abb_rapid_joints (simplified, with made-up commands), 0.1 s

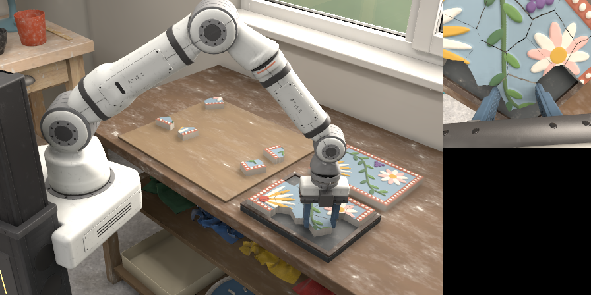R joints 65 49 93 0 38 -93, 308 -532 40, 0 0 -100, 46 -89 0, 55. Torso joints 527. Base. Camera -742 -825 873, 76 41 -51, 48 -88 1
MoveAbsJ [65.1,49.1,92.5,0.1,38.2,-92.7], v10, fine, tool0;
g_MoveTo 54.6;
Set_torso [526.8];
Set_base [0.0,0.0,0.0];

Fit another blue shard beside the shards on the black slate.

g_MoveTo 69.6;
